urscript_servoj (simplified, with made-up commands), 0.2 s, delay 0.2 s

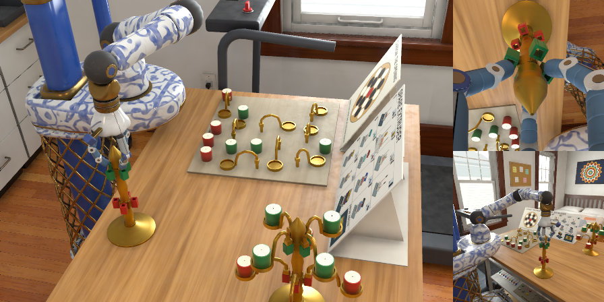R joints 19 64 -90 94 63 87 103, 234 -451 237, -3 -2 -100, -81 58 1, 36, tips 0 -26 146, 23 14 147, -21 14 147. Torso joints 575. Base. Camera 832 -1457 1050, -24 78 -58, 97 25 -6
servoj([0.3357, 1.1240, -1.5722, 1.6334, 1.1060, 1.5164, 1.8025])
rq_move(190)
set_thumb([0.000, -0.026, 0.146])
set_index([0.023, 0.014, 0.147])
set_middle([-0.021, 0.014, 0.147])
set_torso([0.575])
set_base([0.000, 0.000, 0.0000])

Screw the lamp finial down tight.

servoj([0.3425, 1.0119, -1.4636, 1.6322, 0.9970, 1.4200, 0.9918])
rq_move(189)
set_index([0.023, 0.013, 0.147])
set_middle([-0.023, 0.014, 0.147])
